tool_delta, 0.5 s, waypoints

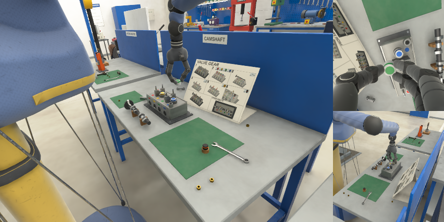R 35 320 960, -2 100 10, -98 0 -20, 18, tips 0 -21 176, 15 20 178, -15 19 178. Camera 539, -5 47 88, 100 10 0

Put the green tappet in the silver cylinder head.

R454559553499500499485t500520491i500484494m500484494
